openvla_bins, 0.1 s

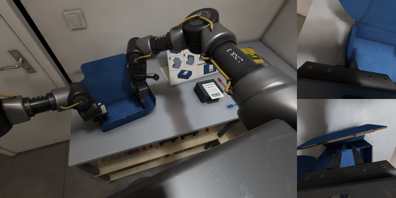R -43 -9 746, 1 63 78, 41 70 -58, 34. L -270 86 736, -18 21 96, 91 -34 25, 9. Base. Camera 669, 0 -61 -80

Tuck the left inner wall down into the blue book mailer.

128 128 128 128 128 128 85 128 130 131 128 128 128 19 128 128 128
